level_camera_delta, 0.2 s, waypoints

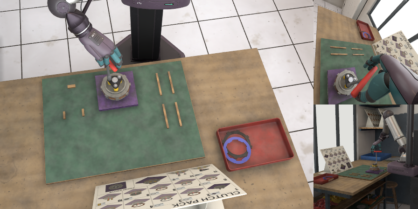R -127 900 586, 0 100 0, 87 0 -49, 68, tips 15 5 125, 24 88 125, 6 89 125, -10 41 66, -21 39 60. Base. Camera 1949, 4 90 42, 100 -4 0

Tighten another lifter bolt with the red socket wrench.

R501500499500549500498t502502500i500500500m500499500r500500500l500500500 B500500500
